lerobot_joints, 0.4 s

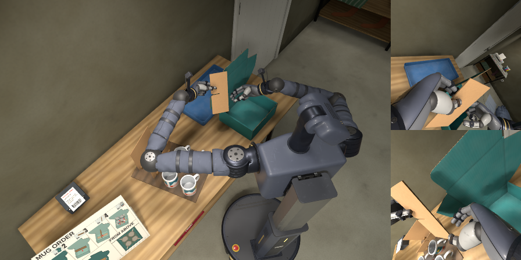R joints 64 27 -66 109 65 -51 107, 487 115 320, -28 89 -36, 89 11 -44, 24, tips 15 27 124, 24 66 125, 6 66 125, -10 40 66, -22 40 59. L joints 84 81 -77 116 111 -38 76, 515 218 404, 5 -94 -33, -91 -18 38, 0, tips 15 -40 124, 24 -53 125, 7 -53 125, -10 -43 56, -22 -42 51. Torso joints 761. Base. Camera -395 408 1451, 54 -5 -84, -17 -98 -6
{"right_j1.pos": 64.5, "right_j2.pos": 26.8, "right_j3.pos": -66.4, "right_j4.pos": 108.9, "right_j5.pos": 64.6, "right_j6.pos": -51.2, "right_j7.pos": 106.9, "right_grip.pos": 25, "right_thumb_x.pos": 14.6, "right_thumb_y.pos": 27.1, "right_thumb_z.pos": 124.1, "right_index_x.pos": 24.0, "right_index_y.pos": 66.2, "right_index_z.pos": 124.9, "right_middle_x.pos": 5.9, "right_middle_y.pos": 66.4, "right_middle_z.pos": 125.4, "right_ring_x.pos": -10.1, "right_ring_y.pos": 40.4, "right_ring_z.pos": 66.4, "right_little_x.pos": -21.6, "right_little_y.pos": 39.5, "right_little_z.pos": 59.1, "left_j1.pos": 84.3, "left_j2.pos": 81.0, "left_j3.pos": -77.4, "left_j4.pos": 115.9, "left_j5.pos": 110.9, "left_j6.pos": -38.3, "left_j7.pos": 75.6, "left_grip.pos": 0, "left_thumb_x.pos": 15.0, "left_thumb_y.pos": -40.2, "left_thumb_z.pos": 124.1, "left_index_x.pos": 23.7, "left_index_y.pos": -53.5, "left_index_z.pos": 124.9, "left_middle_x.pos": 7.0, "left_middle_y.pos": -52.7, "left_middle_z.pos": 125.1, "left_ring_x.pos": -10.5, "left_ring_y.pos": -42.8, "left_ring_z.pos": 55.7, "left_little_x.pos": -22.0, "left_little_y.pos": -42.0, "left_little_z.pos": 51.1, "t1.pos": 760.8, "forward.pos": 0.0, "left.pos": 0.0, "turn_left.pos": 0.0}

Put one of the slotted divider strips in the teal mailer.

{"right_j1.pos": 66.1, "right_j2.pos": 21.6, "right_j3.pos": -68.1, "right_j4.pos": 107.1, "right_j5.pos": 60.9, "right_j6.pos": -52.5, "right_j7.pos": 111.7, "right_grip.pos": 25, "right_thumb_x.pos": 14.7, "right_thumb_y.pos": 26.9, "right_thumb_z.pos": 124.2, "right_index_x.pos": 24.0, "right_index_y.pos": 66.3, "right_index_z.pos": 124.9, "right_middle_x.pos": 5.9, "right_middle_y.pos": 66.5, "right_middle_z.pos": 125.4, "right_ring_x.pos": -10.1, "right_ring_y.pos": 40.4, "right_ring_z.pos": 66.6, "right_little_x.pos": -20.9, "right_little_y.pos": 39.3, "right_little_z.pos": 58.4, "left_j1.pos": 84.3, "left_j2.pos": 81.0, "left_j3.pos": -77.4, "left_j4.pos": 115.9, "left_j5.pos": 110.8, "left_j6.pos": -38.2, "left_j7.pos": 75.6, "left_grip.pos": 0, "left_thumb_x.pos": 15.6, "left_thumb_y.pos": -56.8, "left_thumb_z.pos": 117.9, "left_index_x.pos": 21.6, "left_index_y.pos": -46.9, "left_index_z.pos": 122.2, "left_middle_x.pos": 5.7, "left_middle_y.pos": -43.8, "left_middle_z.pos": 120.5, "left_ring_x.pos": -10.7, "left_ring_y.pos": -43.1, "left_ring_z.pos": 55.3, "left_little_x.pos": -21.4, "left_little_y.pos": -41.6, "left_little_z.pos": 51.5, "t1.pos": 761.0, "forward.pos": 0.0, "left.pos": 0.0, "turn_left.pos": 0.0}
